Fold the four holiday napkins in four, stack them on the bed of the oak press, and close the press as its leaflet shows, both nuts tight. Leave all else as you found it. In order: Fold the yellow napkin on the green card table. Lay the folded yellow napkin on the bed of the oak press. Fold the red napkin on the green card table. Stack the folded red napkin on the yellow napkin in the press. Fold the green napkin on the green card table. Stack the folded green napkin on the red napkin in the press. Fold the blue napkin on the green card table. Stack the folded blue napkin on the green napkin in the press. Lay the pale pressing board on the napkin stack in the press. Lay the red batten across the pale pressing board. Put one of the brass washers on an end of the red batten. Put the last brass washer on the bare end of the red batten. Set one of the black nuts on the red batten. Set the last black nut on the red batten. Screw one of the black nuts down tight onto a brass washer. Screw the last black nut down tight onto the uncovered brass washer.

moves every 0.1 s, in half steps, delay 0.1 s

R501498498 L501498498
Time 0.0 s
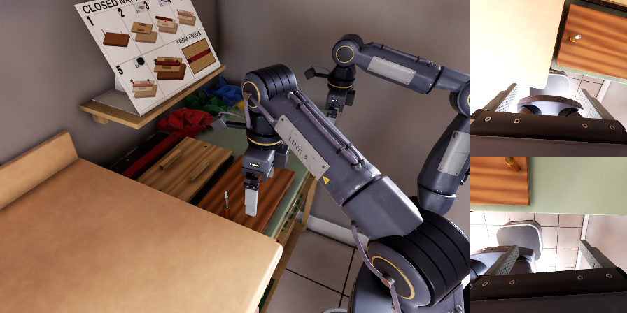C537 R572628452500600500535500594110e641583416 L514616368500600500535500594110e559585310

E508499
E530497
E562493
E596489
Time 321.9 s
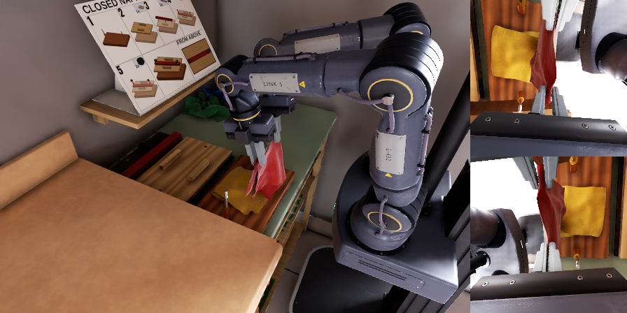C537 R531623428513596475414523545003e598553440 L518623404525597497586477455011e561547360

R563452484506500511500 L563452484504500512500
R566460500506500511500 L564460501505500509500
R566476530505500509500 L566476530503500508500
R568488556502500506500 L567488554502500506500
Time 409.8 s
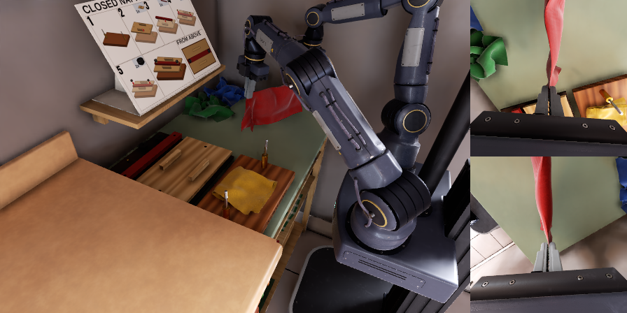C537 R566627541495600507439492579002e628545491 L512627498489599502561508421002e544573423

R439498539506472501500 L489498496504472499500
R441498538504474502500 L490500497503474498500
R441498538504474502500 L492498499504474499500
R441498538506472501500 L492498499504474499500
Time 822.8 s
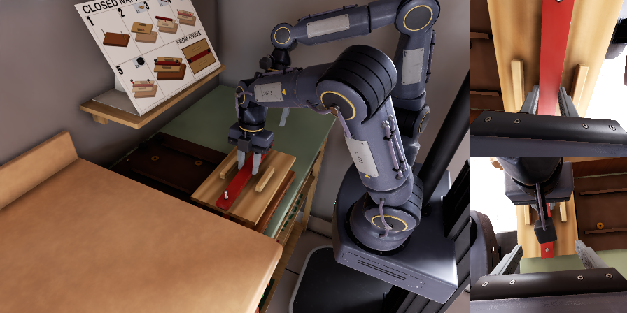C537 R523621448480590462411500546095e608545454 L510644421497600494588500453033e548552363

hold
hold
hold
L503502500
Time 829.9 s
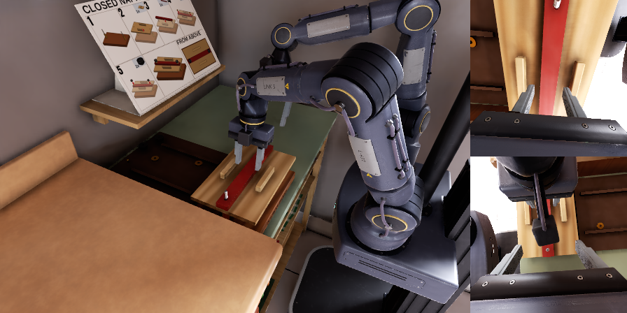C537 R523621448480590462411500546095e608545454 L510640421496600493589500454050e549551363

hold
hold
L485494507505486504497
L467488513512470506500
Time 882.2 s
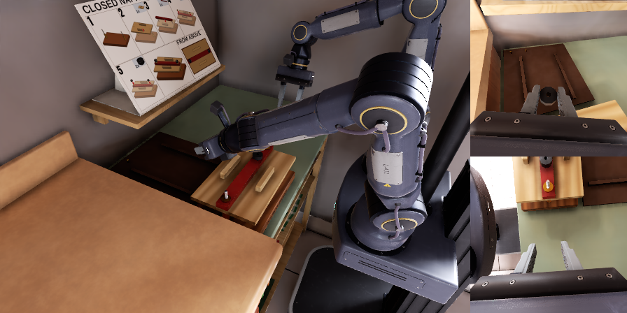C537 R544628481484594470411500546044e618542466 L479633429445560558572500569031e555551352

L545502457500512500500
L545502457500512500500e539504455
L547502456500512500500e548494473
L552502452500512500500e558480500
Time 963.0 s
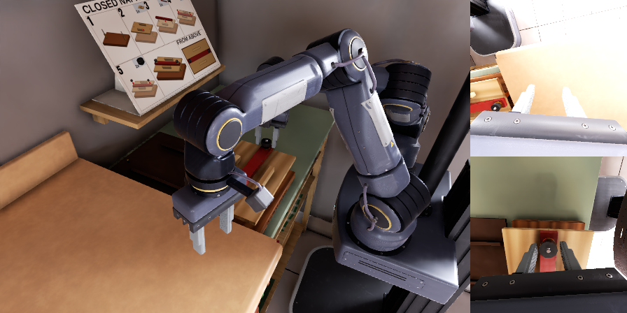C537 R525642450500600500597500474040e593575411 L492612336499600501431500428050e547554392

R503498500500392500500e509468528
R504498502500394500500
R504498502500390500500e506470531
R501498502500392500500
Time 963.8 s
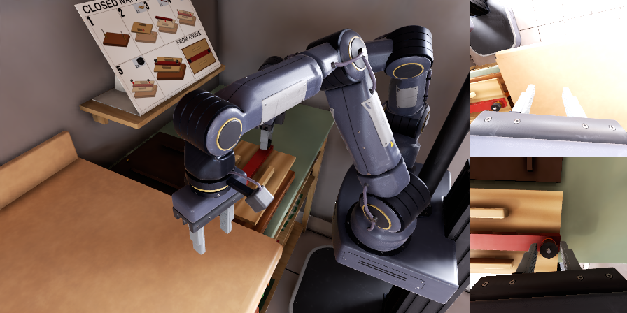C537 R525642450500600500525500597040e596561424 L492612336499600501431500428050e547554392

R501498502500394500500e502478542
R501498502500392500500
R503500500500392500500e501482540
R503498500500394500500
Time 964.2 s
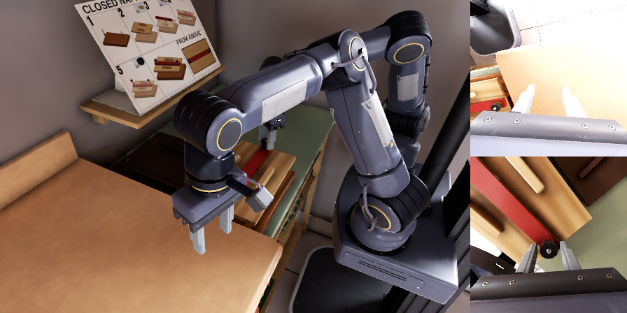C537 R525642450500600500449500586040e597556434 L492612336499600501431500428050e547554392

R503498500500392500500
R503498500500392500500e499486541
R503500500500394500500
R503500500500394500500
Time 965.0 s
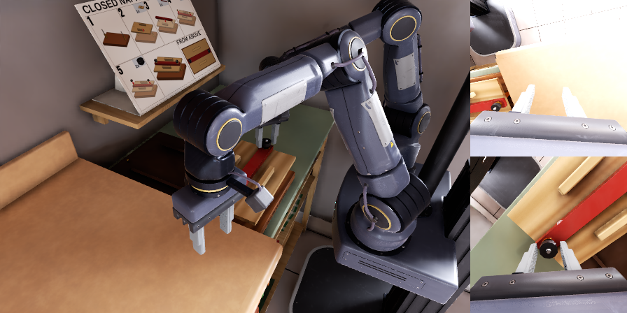C537 R525642450500600501414501449040e596550451 L492612336499600501431500428050e547554392

R503498500500394500500
R503498500500394500500
R503500500500394500500
R503500500500400500500e488506560
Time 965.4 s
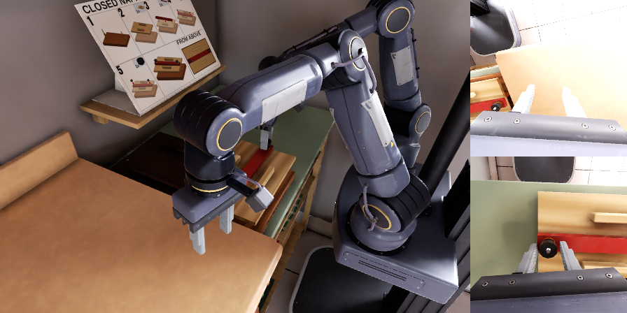C537 R525642450500600501475501403040e595550460 L492612336499600501431500428050e547554392

R503498500500436500500
hold
R502498499500496500500
R503498500500500500496
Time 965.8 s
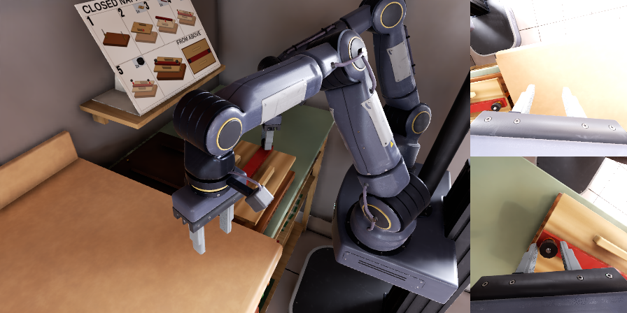C537 R525642450500600501513501401040e594550468 L492612336499600500431500428050e547554392

hold
R503500500498502501496
R503500500498500501496
hold
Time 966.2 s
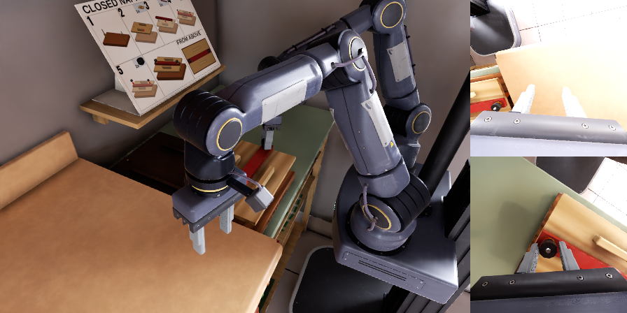C537 R525642450500600500513501401036e594550468 L492612336499600501431500428050e547554392

hold
hold
R503498500500500500496
hold
hold
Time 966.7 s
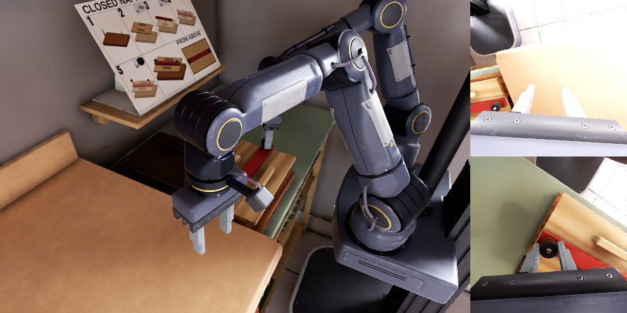C537 R525642450500600500513501401031e594550468 L492612336499600500431500428050e547554392

R502498499500500500496
R502498499500500500496
R503498500500500500505
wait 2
R503498500500542500500e496502508
R502498499500584500500
R502498499500602500500
R502498499500604500500
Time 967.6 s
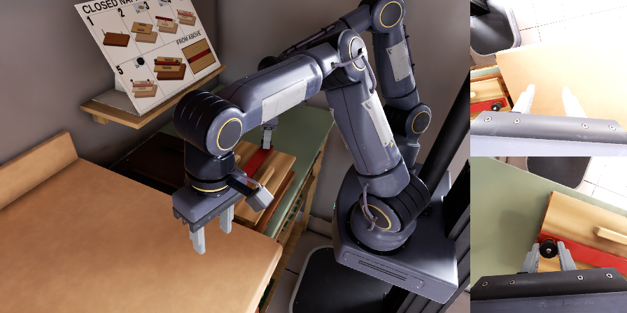C537 R525642450500600500484500401030e594550468 L492612336499600500431500428050e547554392

R502498499500604500500
R503498500500604500500e505498464
R503498500500604500500
R503498500501604502500
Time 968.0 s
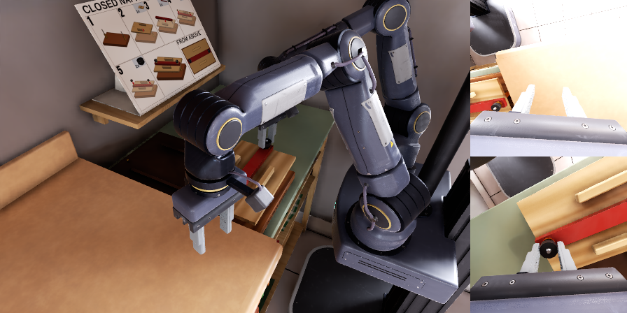C537 R525642450500600500421500439030e595550462 L492612336499600500431500428050e547554392

R502498499501604502500
R502498499500602500500e502504460
R502498499498602501500
R502498499498604501500
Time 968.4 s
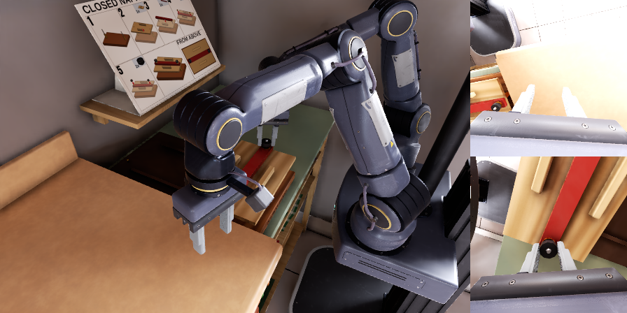C537 R525642450500600501400500510030e596550455 L492612336499600500431500428050e547554392

R503498500500602500500e501506459
R503498500501602502500
R503498500501602502500
R503498500500604500500e501512459
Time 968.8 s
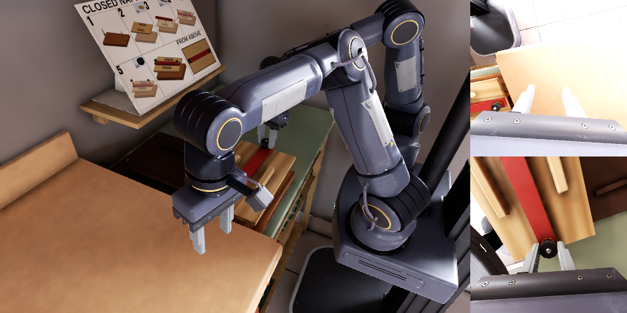C537 R525642450500600501434500575030e597551446 L492612336499600500431500428050e547554392

R503498500500602500500
R503498500501604502500
R503498500501604502500e499518456
R503500500500604500500
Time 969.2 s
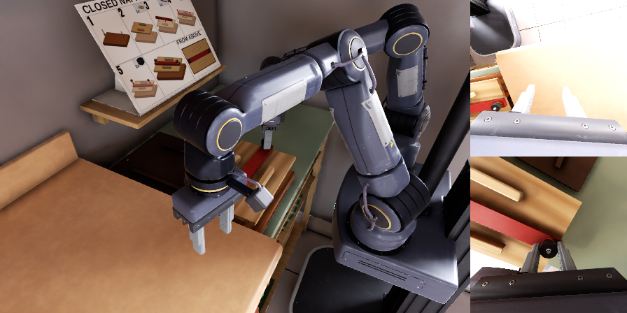C537 R525642450500600500504500600030e597554438 L492612336499600500431500428050e547554392

R503500500500604500500
R503500500501602502500e496524455
R503500500501602502500
R503500500501604502500
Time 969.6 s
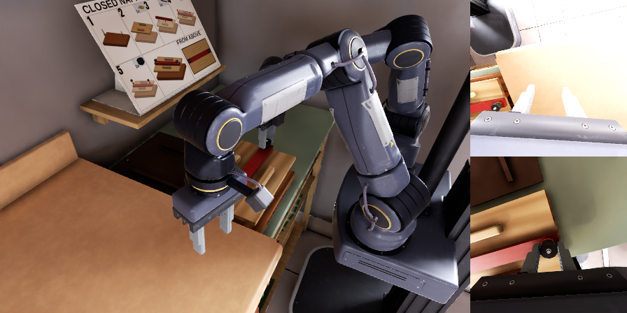C537 R525642450500600500571500571030e596558429 L492612336499600500431500428050e547554392

R503500500500604500500e492532461
R503500500498604501500
R502500499498604501500
R502500499500602500500e490534465
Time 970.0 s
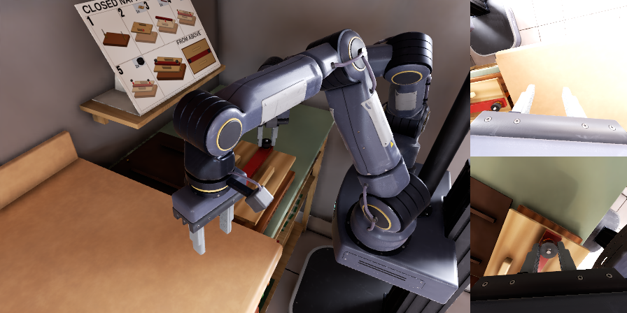C537 R525643450500600500600500502030e596564421 L492612336499600500431500428050e547554392

R503500500501604502500
R503500500501596502500
R503500500500560500500
R503500500500524500500
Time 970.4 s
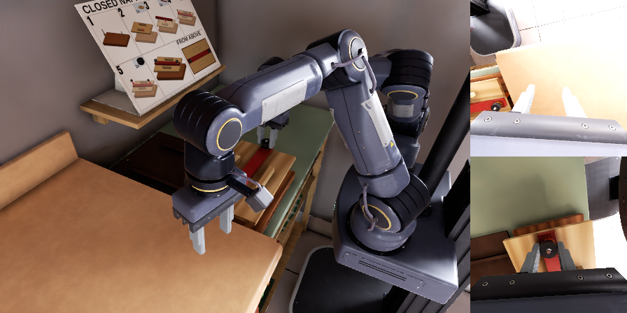C537 R525643450500600501576500435030e594570414 L492612336499600500431500428050e547554392

hold
hold
R502498499498500501510
hold
hold
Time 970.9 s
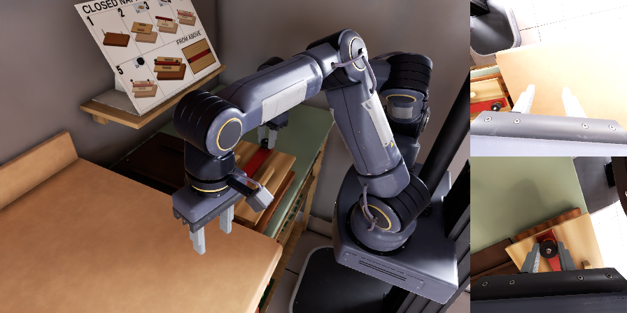C537 R525643450500600500568500427030e594571413 L492612336499600500431500428050e547554392

hold
R502500503500492500500
R502500503500458500500e501492507
R502498503500420500500
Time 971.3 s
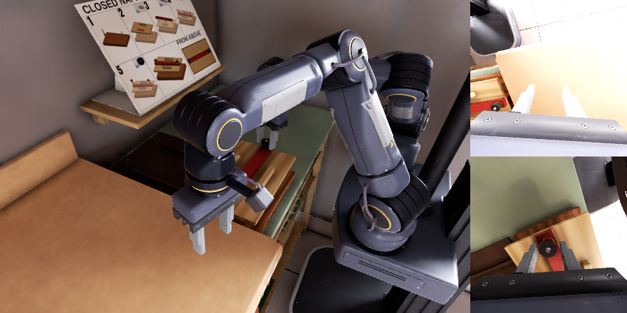C537 R525643449500600500570500428040e594571414 L492612336499600501431500428050e547554392

R504498502500400500500
R503498500500396500500e507470532
R503498500500396500500
R501498502500398500500
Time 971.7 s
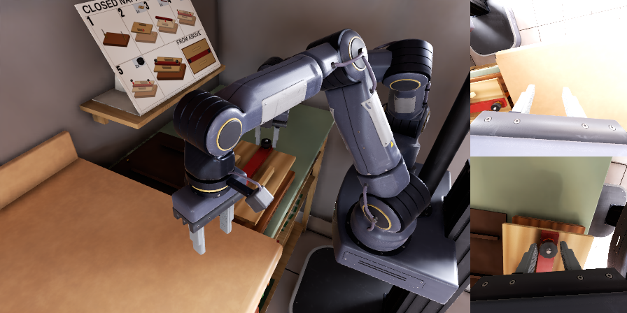C537 R525643450500600500599500486040e595565419 L492612336499600501431500428050e547554392

R501498502500398500500e504474535
R503498500500396500500
R503498500500394500500
R503498500500398500500e502478539
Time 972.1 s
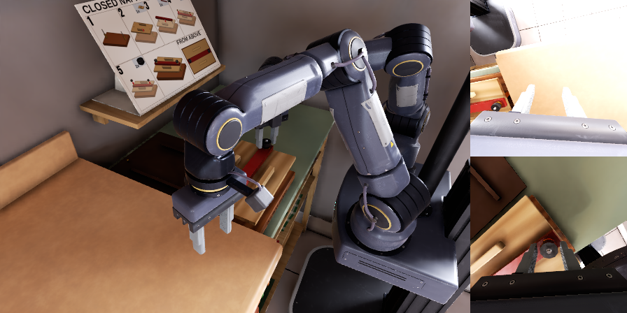C537 R525643450500600500582500557040e596559427 L492612336499600501431500428050e547554392

R503498500500398500500
R503498500500398500500
R501498502500396500500e501484540
R502498503500398500500
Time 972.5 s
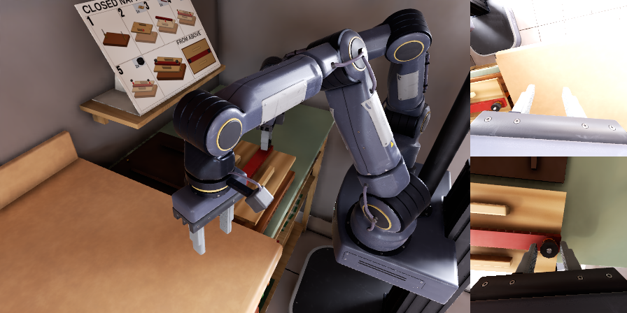C537 R525642450500600500520500598040e597554436 L492612336499600501431500428050e547554392

R503498500500400500500
R503498500500398500500e497488538
R503500500500396500500
R503500500500396500500
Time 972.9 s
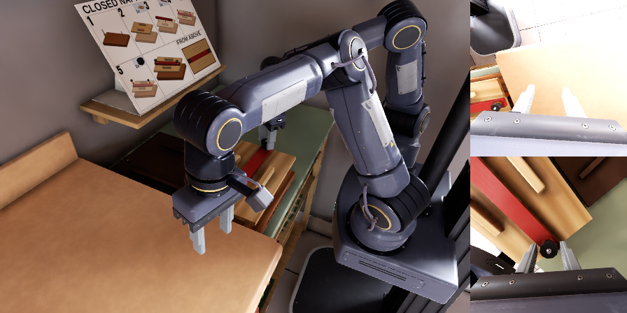C537 R525642450500600500448500586040e597552444 L492612336499600501431500428050e547554392

R503498500500398500500e497496538
R503498500500398500500
R503498500500398500500
R502498503500396500500e494498535
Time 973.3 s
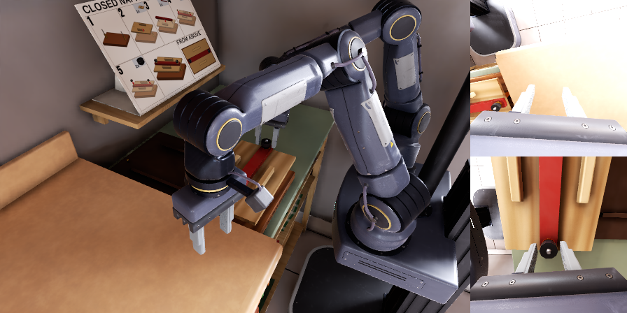C537 R525642449500600500404500527040e596550453 L492612336499600501431500428050e547554392

R502498503500396500500
R503498500500398500500
R503498500500398500500
R503498500500396500500e495502529
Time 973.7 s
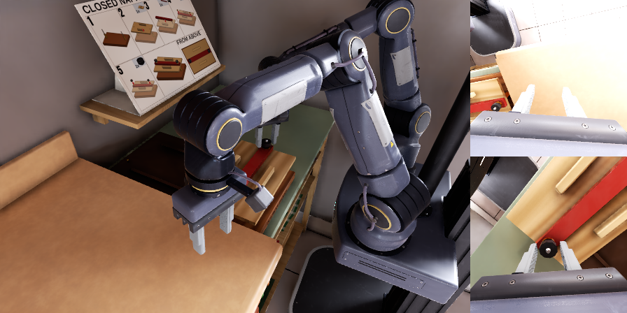C537 R525642450500600500411500454040e595550460 L492612336499600501431500428050e547554392

R503498500500398500500
R503500500500398500500
R501498502500396500500
R503498500500402500500
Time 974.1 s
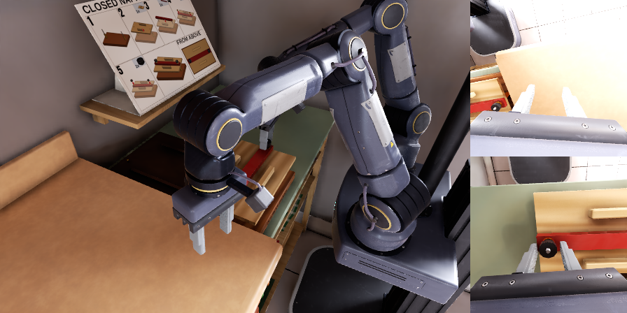C537 R525642450500600501467501406040e594550467 L492612336499600501431500428050e547554392

R503498500500440500500
hold
hold
R503498500500500500496
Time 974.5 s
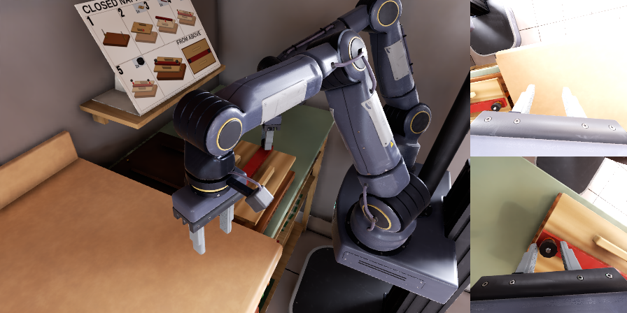C537 R525642450500600501513501401040e593551472 L492612336499600501431500428050e547554392

hold
R503500500500500500496
hold
R501500502498500501496
R501498502
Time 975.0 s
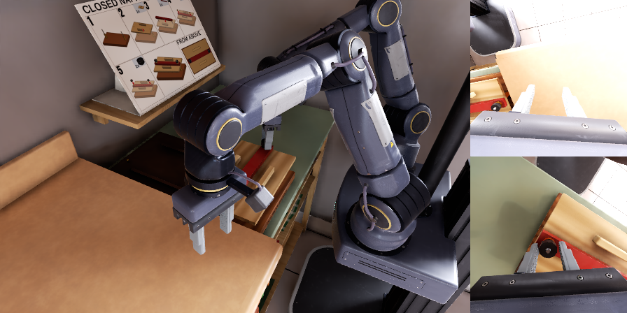C537 R525642450500600501513501401036e593551472 L492612336499600501431500428050e547554392

R503498500500500500496
R503498500
R503498500500500500496
R503498500500500500496
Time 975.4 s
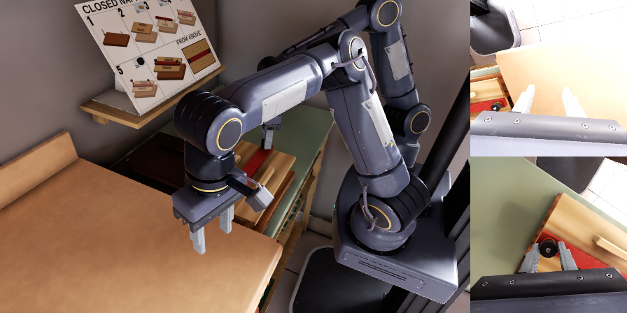C537 R525642450500600501513501401032e593551472 L492612336499600500431500428050e547554392

hold
R503498500500500500496
hold
hold
R503498500500500500496
hold
hold
R503498500498500501505
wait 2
R503498500500542500500
R503500500500584500500
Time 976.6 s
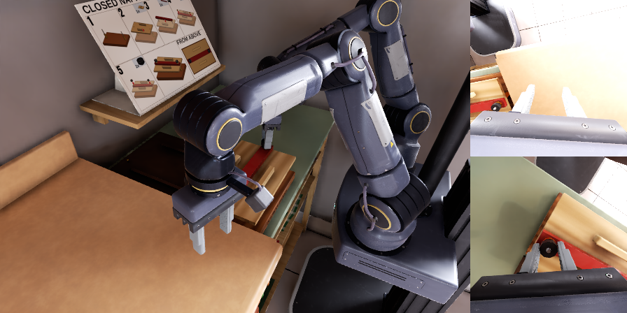C537 R525642450500600500513500401031e593551472 L492612336499600500431500428050e547554392

R503500500500604500500
R503500500500604500500e504496466
R503500500500604500500
R502500499500604500500
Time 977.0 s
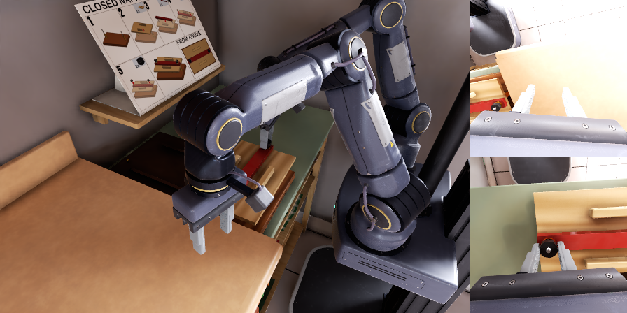C537 R525642450500600500449500414031e594550467 L492612336499600500431500428050e547554392

R502500499500604500500
R502500499501602502500e505498464
R502500499501604502500
R502500499498602501500
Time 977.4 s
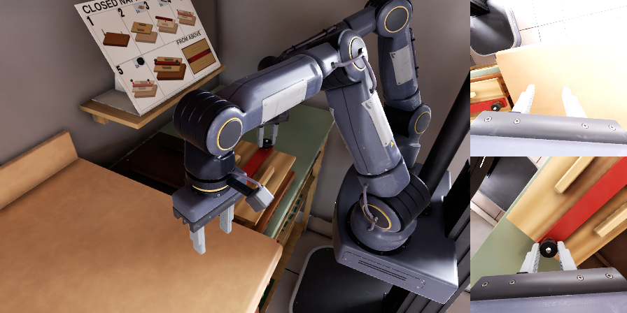C537 R525642450500600501404500473031e595550460 L492612336499600500431500428050e547554392

R502500499498602501500e505504461
R502500499501602502500
R502500499501604502500
R502500499501606502500
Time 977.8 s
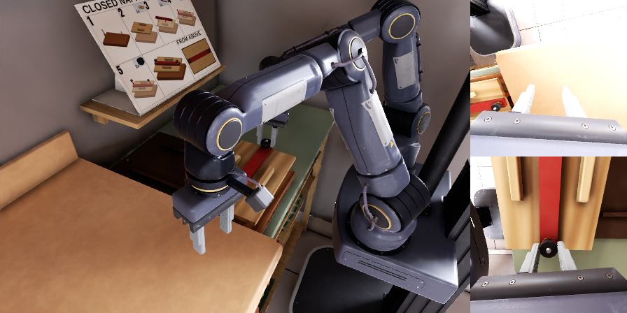C537 R525642450500600500411500545031e596550452 L492612336499600500431500428050e547554392

R502500499500602503500e501508459
R502500499500602503500
R502500499500602500500
R502500499500604500500e499516456
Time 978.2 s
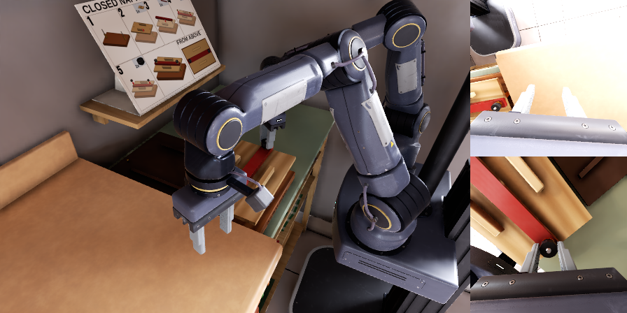C537 R525642450500600500467500594031e597552444 L492612336499600500431500428050e547554392

R502500499501604502500
R502500499501602502500
R502500499500602500500e496520455
R502500499500604500500
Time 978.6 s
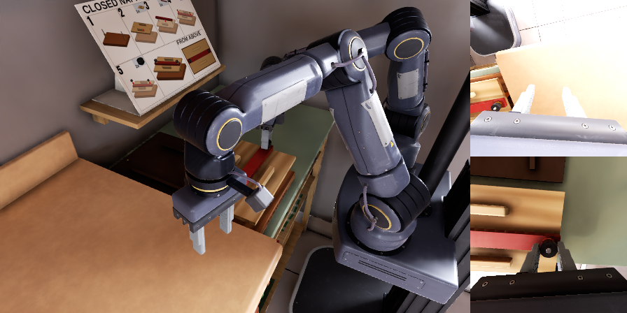C537 R525642450500600501540499592031e597555435 L492612336499600500431500428050e547554392

R503500500501604502500
R503500500501604502500e495528458
R503500500500602500500
R503500500498604501500
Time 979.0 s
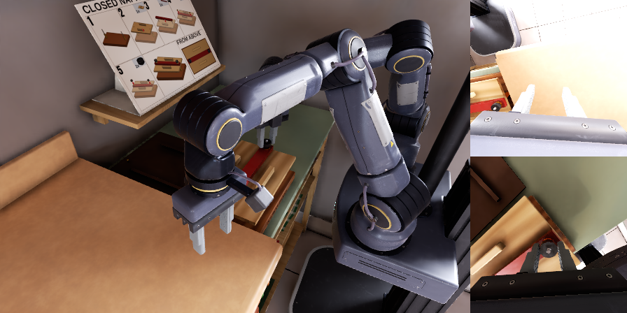C537 R525642450500600501592500539031e596560426 L492612336499600500431500428050e547554392

R503500500501602502500e492532461
R503500500501604502500
R503500500501604502500
R503500500498596501500e491532469
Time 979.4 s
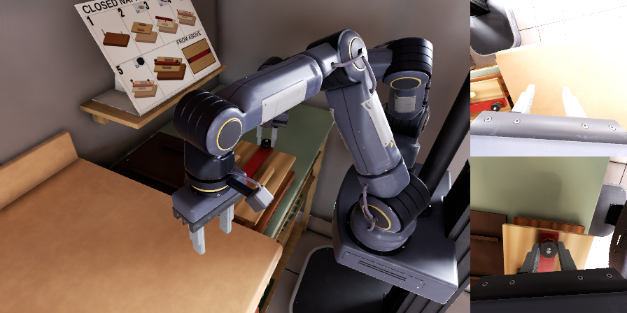C537 R525642450500600501594500466031e595566418 L492612336499600500431500428050e547554392

R503500500498562501500
R503500500501524502500
hold
hold
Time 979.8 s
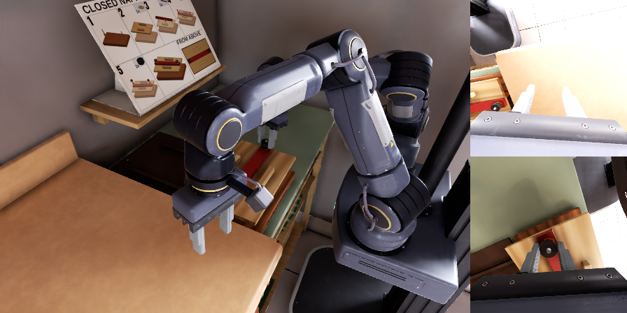C537 R525642450500600500568500427031e594570414 L492612336499600500431500428050e547554392

R503500500500498500510
R503500500500498500509
hold
hold
R501498502500494500500
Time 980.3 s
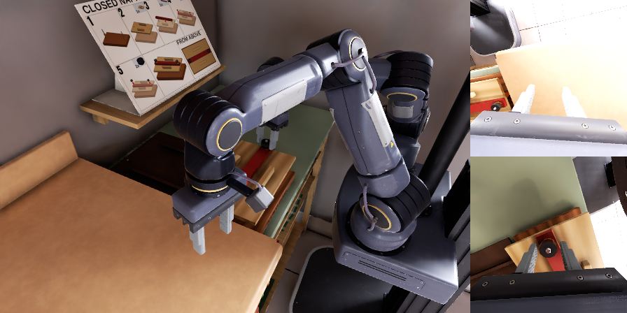C537 R525643449500600500569500427041e594570414 L492612336499600501431500428050e547554392

R501498502500458500500
R501498502500420500500
R504498502500400500500
R504498502500396500500e507470532
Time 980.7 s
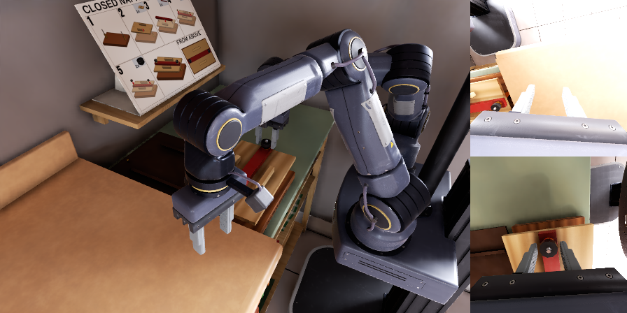C537 R525643450500600501591500459040e595567417 L492612336499600501431500428050e547554392

R503498500500398500500
R503500500500396500500
R501498502500396500500e504474538
R501498502500396500500
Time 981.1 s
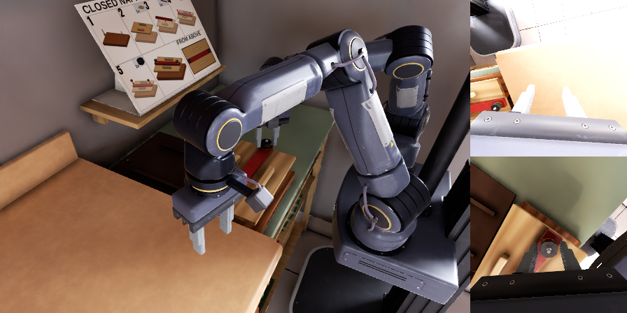C537 R525643450500600501595500532040e596561424 L492612336499600501431500428050e547554392

R503498500500396500500
R503498500500398500500e501480537
R503498500500396500500
R503500500500396500500
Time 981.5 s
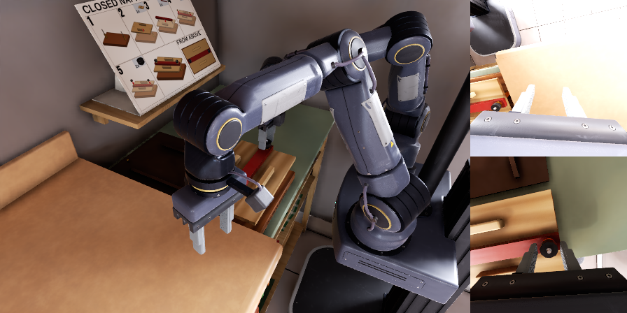C537 R525643450500600501547500588040e597556433 L492612336499600501431500428050e547554392

R504500502500396500500
R501498502500398500500e497490538
R503498500500398500500
R503498500502398499500
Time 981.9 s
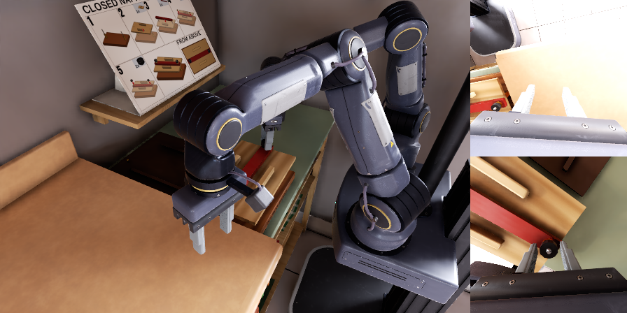C537 R525643450500600500474500597040e597552442 L492612336499600501431500428050e547554392

R503498500500398500500
R501498502500398500500e495494536
R504498502500396500500
R503498500500396500500
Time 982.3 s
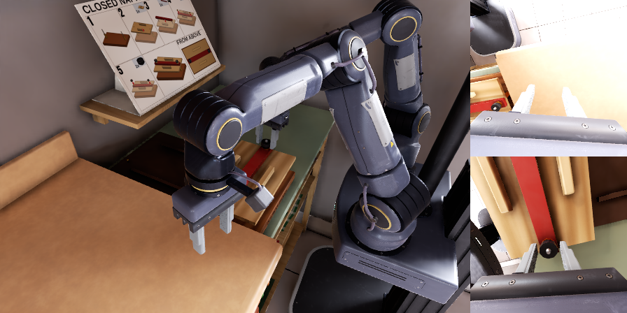C537 R525643450500600501415500553040e596551450 L492612336499600501431500428050e547554392

R503500500500398500500
R501500502500398500500e493500531
R503498500500398500500
R503498500500396500500
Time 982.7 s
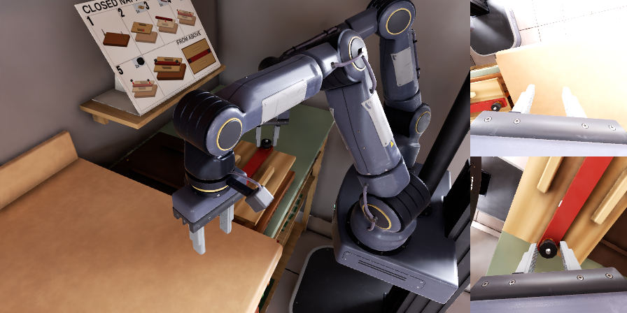C537 R525643450500600500402500480040e595550458 L492612336499600501431500428050e547554392

R504498502500398500500
R502498503500396500500e495504529
R503500500500396500500
R503500500500396500500
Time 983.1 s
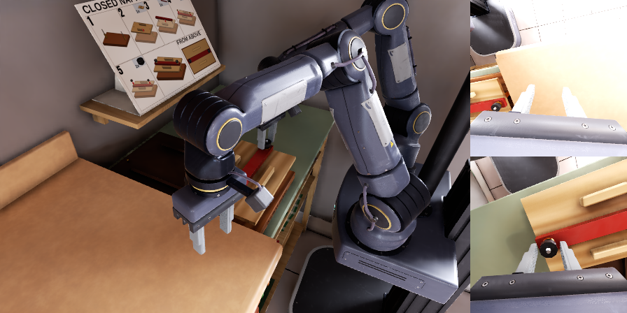C537 R525643450500600501443500418040e595550465 L492612336499600501431500428050e547554392

R503498500500398500500
R501498502500406500500
R501498502500438500500
hold
